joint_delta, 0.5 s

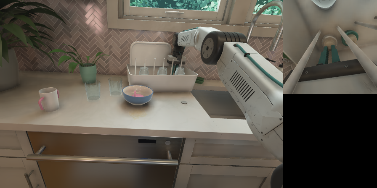R joints 2 60 35 0 79 -5, 1092 -53 61, 10 0 -99, -6 100 0, 12. Camera 159 299 328, 90 -13 -41, -12 -99 5

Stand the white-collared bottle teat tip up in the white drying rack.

R499495488498514501518
